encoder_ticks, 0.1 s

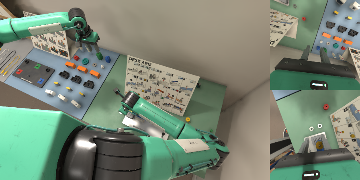R joints 11 46 -56 125 -146 70 -1, 354 -145 132, 15 30 -94, 89 -45 0, 44. L joints 85 21 -97 86 -94 81 -125, 622 47 321, 0 0 -100, 19 98 0, 37. Torso joints 869. Base. Camera 89 -326 968, 41 15 -90, 11 -99 -11
2177,2575,1408,3468,389,2846,2034,44,3011,2283,946,3022,973,2969,623,37,869,0,0,2048

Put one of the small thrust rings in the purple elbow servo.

2237,2470,1342,3389,355,3011,2036,44,3011,2283,946,3024,973,2969,623,37,869,0,0,2048
